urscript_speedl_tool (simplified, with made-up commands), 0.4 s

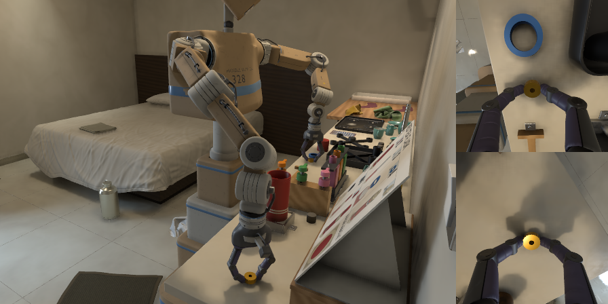R 60 526 603, 0 100 0, -97 0 -25, 23, tips 0 -21 146, 0 19 146. L 411 526 1412, 0 100 -1, 86 -1 -51, 23, tips 0 21 146, 0 -19 146. Base. Camera 544, 0 33 94, 100 -1 0

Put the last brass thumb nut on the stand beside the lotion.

right: speedl(in_tool([0.002, -0.001, -0.027, 0.00, 0.00, 0.00]), a=5)
right: rq_move(238)
right: set_thumb([0.000, 0.006, -0.001])
right: set_index([0.000, -0.004, -0.003])
left: speedl(in_tool([0.001, 0.001, -0.024, 0.00, 0.00, 0.00]), a=5)
left: rq_move(239)
left: set_thumb([0.000, 0.000, 0.000])
left: set_index([0.000, 0.000, 0.000])
set_base([0.000, 0.000, 0.000])
